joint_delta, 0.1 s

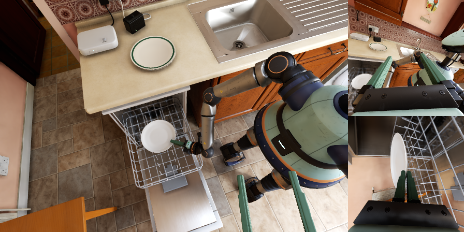R joints 48 22 -106 71 1 -91 45, 489 -283 133, 60 -66 -45, -31 32 -89, 4. L joints 78 28 -29 80 -39 87 -14, 394 65 775, -40 -92 -7, -84 33 43, 80. Torso joints 334. Camera 553 44 1148, -12 -43 -90, -93 38 -6

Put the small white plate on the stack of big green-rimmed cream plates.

R512502498525499472495496 L499501500502500500500500
